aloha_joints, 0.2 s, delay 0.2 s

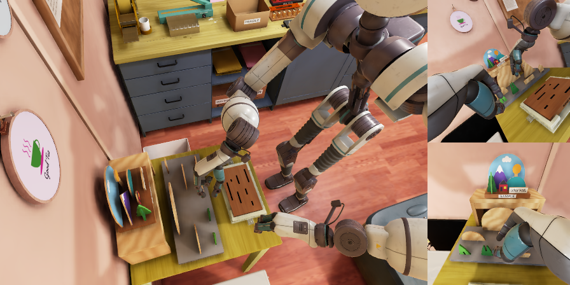R joints 53 12 -48 114 4 -90 85, 677 129 125, 19 48 -86, 93 -38 -1, 7, tips 21 39 153, 24 77 155, 8 54 93. L joints 72 92 -79 129 19 -6 61, 557 319 146, 35 -32 -88, -77 44 -46, 13, tips 21 -41 153, 30 -74 155, 6 -75 154. Torso joints 501. Base. Camera 818 464 1039, -23 -48 -85, -91 41 1
[1.257, 1.608, -1.386, 2.245, 0.336, -0.097, 1.071, 0.11, 0.021, -0.041, 0.153, 0.030, -0.074, 0.155, 0.006, -0.075, 0.154, 0.927, 0.202, -0.832, 1.991, 0.068, -1.578, 1.491, 0.06, 0.021, 0.039, 0.153, 0.024, 0.077, 0.155, 0.008, 0.054, 0.093, 0.501, 0.000, 0.000, 0.000]

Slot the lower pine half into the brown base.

[1.258, 1.608, -1.389, 2.244, 0.332, -0.095, 1.075, 0.11, 0.021, -0.041, 0.153, 0.030, -0.074, 0.155, 0.006, -0.074, 0.154, 0.924, 0.189, -0.845, 1.970, 0.048, -1.564, 1.503, 0.06, 0.022, 0.038, 0.153, 0.024, 0.078, 0.155, 0.008, 0.054, 0.093, 0.501, 0.000, 0.000, 0.000]
